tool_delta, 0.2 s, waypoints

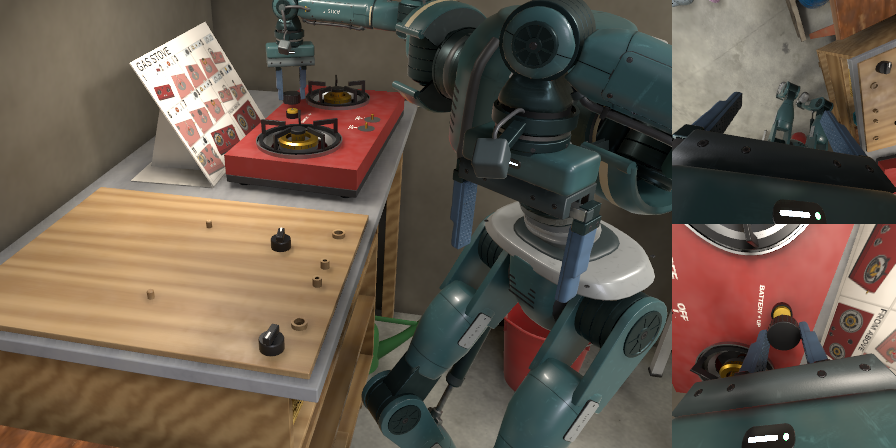R -107 458 1487, 0 100 0, -99 0 -16, 42. L 168 317 507, 0 100 0, -64 0 76, 110. Base. Camera 586, 0 48 88, 100 0 0

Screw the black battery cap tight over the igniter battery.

R505501503500499500490 L500500500501500501500
